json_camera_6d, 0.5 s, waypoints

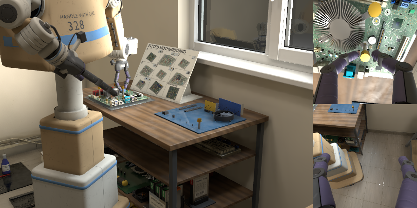R -167 -54 1112, 48 44 76, 71 32 -63, 126, tips 0 -74 146, 0 74 147. L -184 -94 2205, 1 95 31, 65 -24 72, 24, tips 0 21 146, 0 -20 147. Base. Camera 651, -1 -95 -30
{"right": {"position": [-0.167, -0.054, 1.112], "rotation": [0.516, -0.842, 0.155, 0.707, 0.317, -0.633], "gripper": 0.126, "thumb": [0.000, -0.074, 0.146], "index": [0.000, 0.074, 0.147]}, "left": {"position": [-0.184, -0.094, 2.205], "rotation": [-0.758, -0.192, 0.623, 0.652, -0.242, 0.719], "gripper": 0.024, "thumb": [0.000, 0.021, 0.146], "index": [0.000, -0.020, 0.147]}, "base": [0.000, 0.000, 0.000]}

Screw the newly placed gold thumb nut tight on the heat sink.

{"right": {"position": [-0.167, -0.054, 1.112], "rotation": [0.517, -0.842, 0.154, 0.707, 0.318, -0.632], "gripper": 0.126, "thumb": [0.000, -0.074, 0.146], "index": [0.000, 0.074, 0.147]}, "left": {"position": [-0.183, -0.095, 2.204], "rotation": [-0.958, -0.077, 0.278, 0.288, -0.291, 0.912], "gripper": 0.024, "thumb": [0.000, 0.021, 0.146], "index": [0.000, -0.020, 0.147]}, "base": [0.000, 0.000, 0.000]}
